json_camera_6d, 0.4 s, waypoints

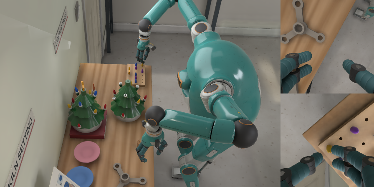R 18 -206 1939, -3 71 70, -59 55 -59, 13, tips 0 -16 146, 12 14 147, -12 15 146. L 44 245 1297, -4 71 70, 92 -26 31, 48, tips 0 33 146, 12 -32 147, -12 -32 147. Base. Camera 1282, 4 -71 -70
{"right": {"position": [0.018, -0.206, 1.939], "rotation": [0.804, 0.435, -0.406, -0.594, 0.551, -0.586], "gripper": 0.013, "thumb": [0.000, -0.016, 0.146], "index": [0.012, 0.014, 0.147], "middle": [-0.012, 0.015, 0.146]}, "left": {"position": [0.044, 0.245, 1.297], "rotation": [-0.401, -0.653, 0.643, 0.915, -0.257, 0.310], "gripper": 0.048, "thumb": [0.000, 0.033, 0.146], "index": [0.012, -0.032, 0.147], "middle": [-0.012, -0.032, 0.147]}, "base": [0.000, 0.000, 0.000]}

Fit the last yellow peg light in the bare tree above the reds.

{"right": {"position": [0.015, -0.181, 1.962], "rotation": [0.803, 0.437, -0.404, -0.595, 0.551, -0.585], "gripper": 0.013, "thumb": [0.000, -0.016, 0.146], "index": [0.012, 0.014, 0.146], "middle": [-0.012, 0.015, 0.146]}, "left": {"position": [0.044, 0.245, 1.298], "rotation": [-0.401, -0.653, 0.643, 0.915, -0.257, 0.310], "gripper": 0.048, "thumb": [0.000, 0.033, 0.146], "index": [0.012, -0.032, 0.147], "middle": [-0.012, -0.032, 0.147]}, "base": [0.000, 0.000, 0.000]}
